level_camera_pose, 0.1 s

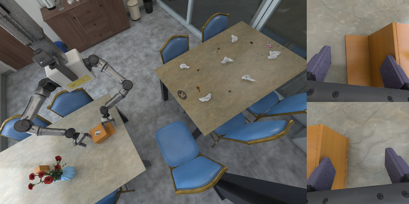R -782 1182 175, 62 71 -34, -65 23 -72, 91. L -584 1181 319, 13 71 -70, -89 -23 -40, 90. Base. Camera 1248, -11 90 42, 99 13 0
R305795294562571466435523428091 L354795330513571430411477460090 B500500500

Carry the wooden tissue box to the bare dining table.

R306796295563571467435523427094 L353795329512571430411477461094
